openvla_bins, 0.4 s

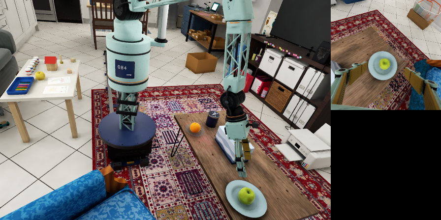R 388 267 953, 26 94 21, -50 32 -81, 140. Base. Camera 887, 12 -82 -56

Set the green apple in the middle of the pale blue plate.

done
